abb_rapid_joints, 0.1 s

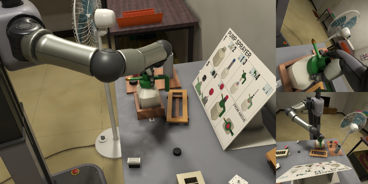R joints 83 53 78 92 -57 -58 -75, 464 -114 149, 0 0 -100, -15 99 0, 54, tips 12 8 105, 19 75 106, 4 74 105, -8 36 47. Torso joints 847. Base. Camera 131 -1023 796, 24 77 -59, 93 -35 -8
MoveAbsJ [83.4,53.1,78.3,92.3,-57.4,-57.6,-74.6], vmax, fine, tool0;
g_MoveTo 54.3;
Set_thumb [12.1,7.7,104.6];
Set_index [19.1,75.4,105.5];
Set_middle [3.7,73.8,104.9];
Set_ring [-8.2,36.2,47.2];
Set_torso [847.5];
Set_base [0.0,0.0,0.0];

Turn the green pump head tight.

MoveAbsJ [83.5,52.9,78.1,92.3,-57.7,-57.6,-74.4], vmax, fine, tool0;
g_MoveTo 39.6;
Set_thumb [11.1,33.7,99.6];
Set_index [19.1,63.4,105.5];
Set_middle [4.7,61.8,102.9];
Set_ring [-8.2,35.8,47.2];
Set_base [0.1,0.0,0.0];
